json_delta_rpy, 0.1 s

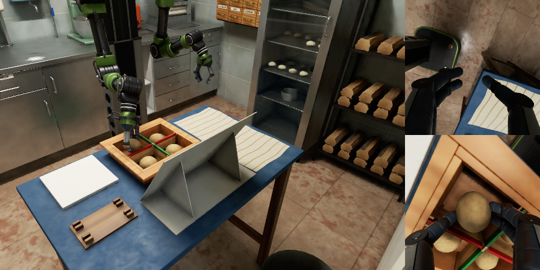R 564 -377 68, -3 2 -100, -66 75 3, 51, tips 0 -33 145, 12 34 146, -12 35 146. L 371 233 129, 0 0 -100, 97 26 0, 32, tips 0 25 146, 12 -24 146, -12 -24 146. Base. Camera 1427 -855 731, -58 61 -54, 70 71 3

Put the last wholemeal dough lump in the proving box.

{"right": {"position": {"x": 0.2, "y": -0.2, "z": -5.7}, "grip": 0.28}}
